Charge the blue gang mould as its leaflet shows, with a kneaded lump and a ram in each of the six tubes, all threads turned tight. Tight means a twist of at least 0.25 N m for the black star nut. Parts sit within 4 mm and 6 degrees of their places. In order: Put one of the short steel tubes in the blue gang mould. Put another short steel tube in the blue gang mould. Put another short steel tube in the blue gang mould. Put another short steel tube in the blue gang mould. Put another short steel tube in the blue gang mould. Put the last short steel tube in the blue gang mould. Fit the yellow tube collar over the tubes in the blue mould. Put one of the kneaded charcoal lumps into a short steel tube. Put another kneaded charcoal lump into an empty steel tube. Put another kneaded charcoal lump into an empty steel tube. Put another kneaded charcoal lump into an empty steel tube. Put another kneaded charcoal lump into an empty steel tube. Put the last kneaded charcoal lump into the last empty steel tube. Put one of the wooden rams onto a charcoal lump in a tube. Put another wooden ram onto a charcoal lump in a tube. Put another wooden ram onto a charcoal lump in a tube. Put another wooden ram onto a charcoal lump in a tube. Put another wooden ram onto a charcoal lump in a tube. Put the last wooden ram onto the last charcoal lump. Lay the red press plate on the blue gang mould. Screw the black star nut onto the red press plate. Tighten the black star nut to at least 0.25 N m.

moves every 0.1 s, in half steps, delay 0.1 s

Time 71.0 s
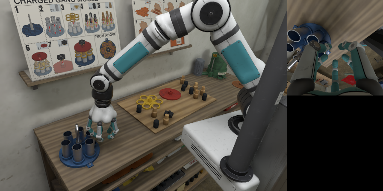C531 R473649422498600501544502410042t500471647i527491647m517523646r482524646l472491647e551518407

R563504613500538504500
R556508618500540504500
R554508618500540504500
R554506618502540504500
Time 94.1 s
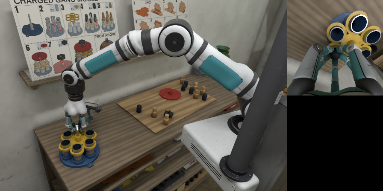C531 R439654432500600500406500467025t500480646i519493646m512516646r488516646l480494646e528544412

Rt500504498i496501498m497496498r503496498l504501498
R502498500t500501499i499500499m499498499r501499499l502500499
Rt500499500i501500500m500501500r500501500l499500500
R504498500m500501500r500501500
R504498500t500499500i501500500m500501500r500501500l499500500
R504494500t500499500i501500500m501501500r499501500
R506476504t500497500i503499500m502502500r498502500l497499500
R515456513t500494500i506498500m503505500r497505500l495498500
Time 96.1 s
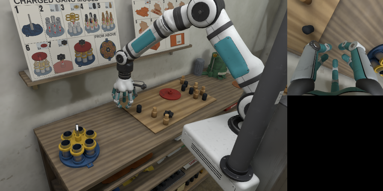C531 R490651482500600500406500467041t500472646i527491647m517523646r483523646l472491647e555525434

R572518566
R556518552
R537520533
R522522520
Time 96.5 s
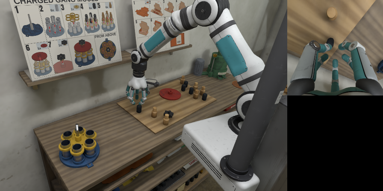C531 R504656495500600500406500467041t500472646i527491647m517523646r483523646l472491647e558526440

R511514509
hold
hold
hold
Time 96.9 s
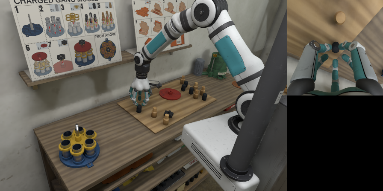C531 R506658497500600500406500467041t500472646i527491647m517523646r483523646l472491647e558527442

hold
R502516498
R502532496
R502538498
R502532498
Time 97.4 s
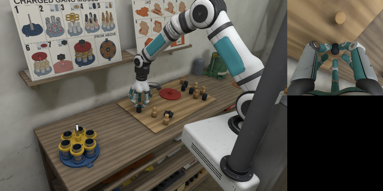C531 R506663496501600500406501467041t500472646i527491647m517523646r483523646l472491647e556530443

R502518498
hold
hold
R504500500t500501501i498501500m500499501r500499501l502501500
Rt500504501i495502500m498496501r502497501l505502500
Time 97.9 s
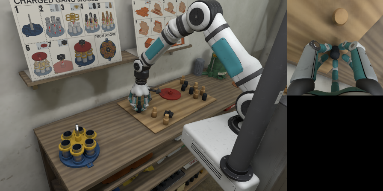C531 R506667496500600500406500467041t500472646i527491647m517523646r483523646l472491647e555532444

Rt500507500i492503500m496494500r504494500l509503500
Rt500510500i489504500m494491500r506491500l511503500
Rt500506500i494502500m496495500r503495500l506502500
Rt500505500i494502500m497495500r503495500l506502500
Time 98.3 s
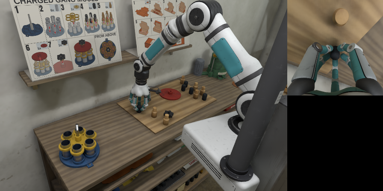C531 R506667496500600500406500467027t500479647i520494647m513518647r487518647l480494648e555532444

Rt500502498i495501497m497496497r503497497l505502497
R500496498t500506497i491503495m494492495r506492495l510503495
R493486491t500509495i486504492m492489492r508489492l514505491
R480472478
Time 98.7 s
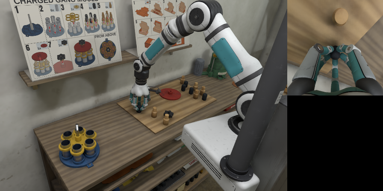C531 R505666496500600500406500467024t500480647i519494647m512516647r488517647l481494647e555531444

R460468457500496500500m492490493
R441468439500492500500r507490494l513504493
R426464426500482500500
R420460422500472502500
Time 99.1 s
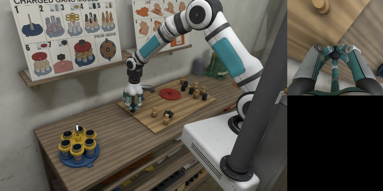C531 R492659484501600500408501461024t500481647i518494647m512516646r488516646l482494647e552528436

R419458420498464502500
R421454420498460500500
R421454418500458500500
R419454418500458502500
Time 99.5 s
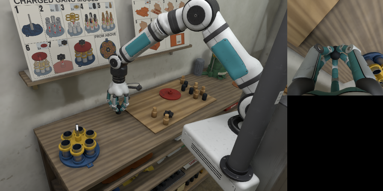C531 R476651469501600500421501439024t500481647i518494647m512516646r488516646l482494647e548528429

R421454420498458502500
R421454420498458500500
R419454420500458500500
R419456420500458500500
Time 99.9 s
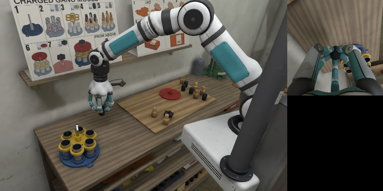C531 R458642452500600500444500417024t500481647i518494647m512516646r488516646l482494647e542529420

R419462418500460502500
R419468418498464502500
R426486422498474500500
R432508429500484500500
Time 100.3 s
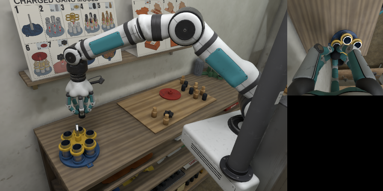C531 R440634435500600500469500405024t500481647i518494647m512516646r488516646l482494647e534535413

R448526446
R465536463500498502500i487505492m491491494r507491494l513503493
R482536479
R495530490
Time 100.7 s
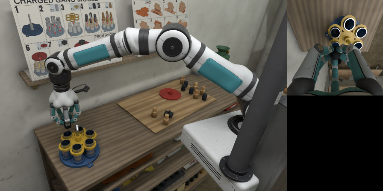C531 R428642424501600501474501403024t500481646i518494647m512517646r487516646l481494647e525548408

R502518498
hold
hold
hold
Ri487503493m493490494r509491494l513504493
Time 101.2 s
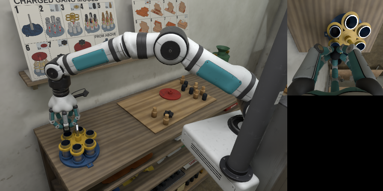C531 R428644424500600500474500403024t500481646i518495646m512517646r487516646l481494647e524549408

hold
hold
R504506500
R504516500
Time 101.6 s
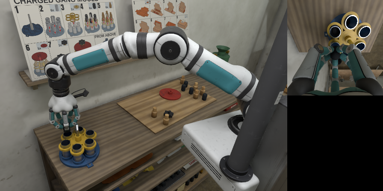C531 R428645424500600500474500403024t500481646i518494646m512516646r488517646l481494647e524549409

R504518500
R502516500
R504518500
R504522500
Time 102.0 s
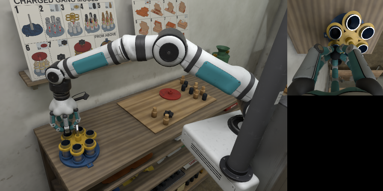C531 R428649424500600500474500403024t500481646i518494646m512516646r488517646l481494647e523550409

R504520500
R502516498
hold
hold
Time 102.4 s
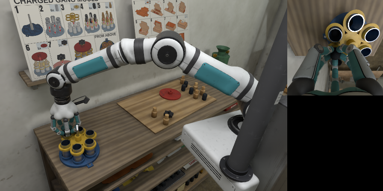C531 R428654424500600500474500403024t500481646i518494646m512516646r488517646l481494647e522552409

hold
R504498500
Rt500507496i491503495m494493495r506493496l510503495
Rt500502499i497501499m498498499r502498499l504501499
R502498500t500499500i501500500m500501500r500501500l499500500
hold
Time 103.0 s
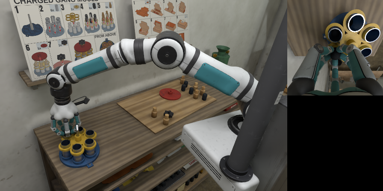C531 R428654424500600500474500403025t500480646i519494647m513517647r487517647l481494647e522553409

Rt500499500m500500499r500501500
R504498498t500499500i501500500m500500499r500501500l499500500
R504494498t500497500i503499500m502502500r498502500l497499500
R504474500t500494500i507497499m504506500r496505499l492497499
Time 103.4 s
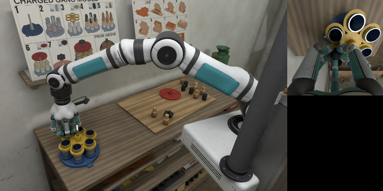C531 R428654424500600500474500403028t500479647i520494647m513518647r487518647l479494647e522553409

R508450503t500493500m504506500r496505500
R521424512i505498500m503504500l495498500
R536406527r499502500l498499500
R562414549498502500500
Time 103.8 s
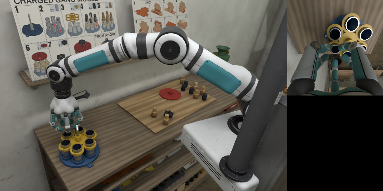C531 R430644425500600500474500403041t500472647i526491646m517523646r483523647l473491646e525547409

R584436566498506500500
R597466579500510500500
R601490582502512498500
R603506582500514498500
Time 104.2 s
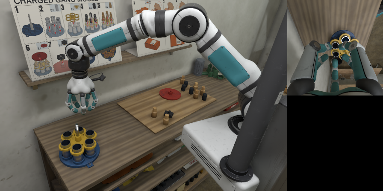C531 R449631441499600500469500405042t500471647i527491647m517523646r483523646l472491647e542527415

R603512582500516500500
R603514582500516500500
R603514582502516498500
R603514582502516498500
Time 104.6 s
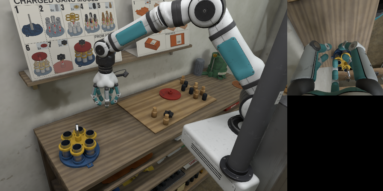C531 R471634459499600499458499409042t500471647i527491647m517523646r483524646l472491647e553520421

R603514582500516500500
R603516584500516500500
R603516584502516498500
R603514582502516498500
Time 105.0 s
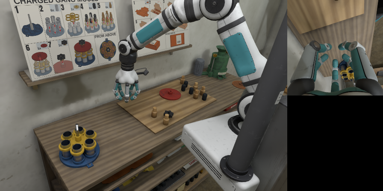C531 R493638477499600499447499415042t500471647i527491647m517523646r483524646l472491647e562517427

R603514582502516500500
R603514582500516500500
R603514582500516498500
R603516582502516498500
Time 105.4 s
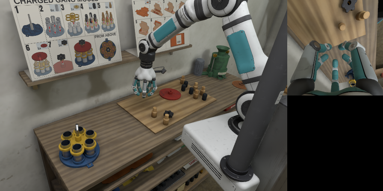C531 R515641494499600499437499422042t500471647i527491647m517523646r483524646l472491647e570517434

R603516582502516500500
R603514582502516500500
R601514582502516500500
R601516582500516498500
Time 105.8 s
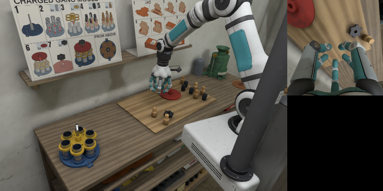C531 R535644510499600500429499429042t500471647i527491647m517523647r483524646l472491647e576518441

R603514582500516498500
R603514582502516500500
R603514582502516500500
R603516582502516500500
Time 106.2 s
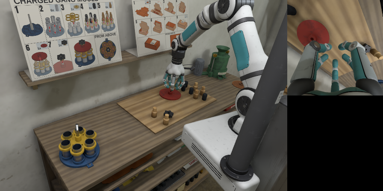C531 R560648530499600500421499439042t500471647i527491647m517523647r483524646l472491647e585525454

R601516582502516498500
R597516579502512498500
R590516573502508500500
R575516560500506500500
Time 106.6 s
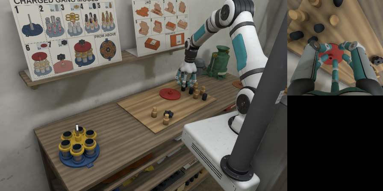C531 R581652547500600500415500448042t500471647i527491647m517523647r483524646l472491647e594534464

R558518546
R538522529
R521522516
R508514505
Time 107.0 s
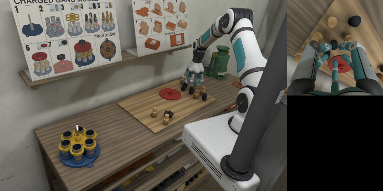C531 R592656556500600499414499449042t500471647i527491647m517523647r483524646l472491647e597540469

hold
hold
hold
hold
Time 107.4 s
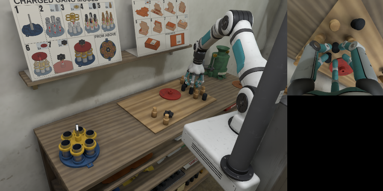C531 R593658557500600500414500449042t500471647i527491647m517523647r483524646l472491647e598542470

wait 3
R500498498
hold
hold
R500516496
R500532494
R500538496
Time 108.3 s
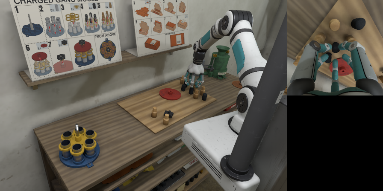C531 R593661556500600500414500449042t500471647i527491647m517523647r483524646l472491647e598543471

R500532498
R500518498
R500506496
hold
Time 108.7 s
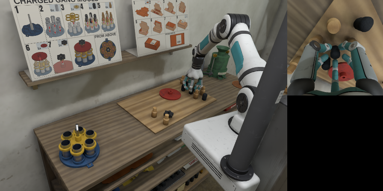C531 R593667556500600500414500449042t500471647i527491647m517523647r483524646l472491647e597546473

hold
Rt500502500i498501500m499499500r500499500l501501500
R502500500t500506500i495502500m497496500r503496500l505502500
Rt500509500i492503500m495493500r505494500l508503500
Rt500511500i490503500m493491500r506491500l511503500
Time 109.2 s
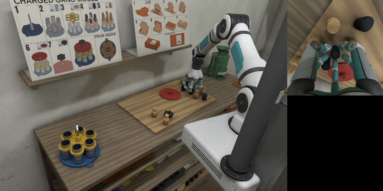C531 R593667556500600500414500449037t500475647i525492647m516522647r484522646l475492647e597546473

Rt500505500i495502500m495494500r506492500l505501500
Rt500503500i495502500m498498500r503496500l505502500
Rt500504498i496501498m497496498r502497498l504501498
R500496496t500508496i491503495m494492495r505494495l509503495
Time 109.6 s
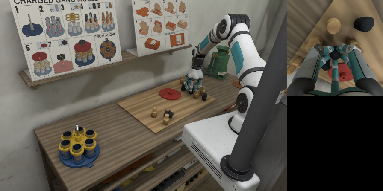C531 R593667556500600500414500449026t500480648i520494648m513517648r488517648l480493648e597546473

R495478492t500511494i487504492m492489492r508490492l513504492
R487458487r508489493
R463446465m492489493
R439448439
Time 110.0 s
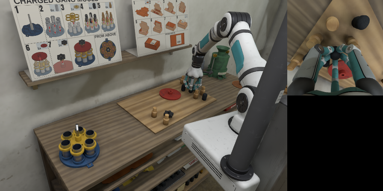C531 R590661554500600500414500449024t500481647i518494646m512517646r488517646l481494646e596539469

R419456420l512503494
R409470413
R404478409
R406482409
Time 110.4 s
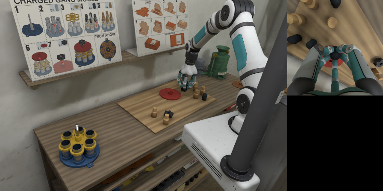C531 R575654540500600500414500449024t500481647i518494646m512517647r488517646l481494646e590529460

R408484409
R406486409
R406486409500498500500
R407484411
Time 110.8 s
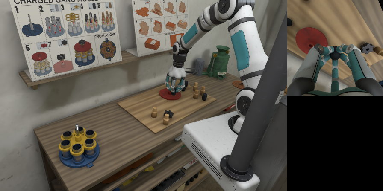C531 R551650518501600500414501449024t500481647i518494646m512517647r488517646l481494646e579520446

R407484411498498502500
R409486411
R408486409
R406484409
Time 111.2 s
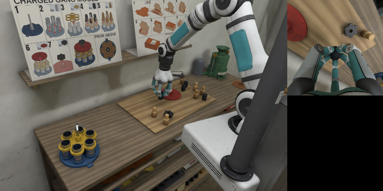C531 R530648499501600500414501448024t500481647i518494646m512517647r488517646l481494646e572516436

R408484409
R409484411
R409484411
R407484411
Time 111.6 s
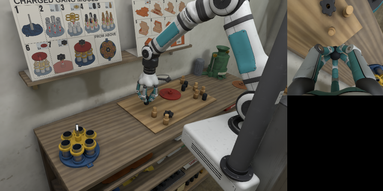C531 R509644480501600501414501448024t500481647i518494646m512517647r488517646l481494646e565515427

R407486411
R409484411
R408484409498498502500
R408484409
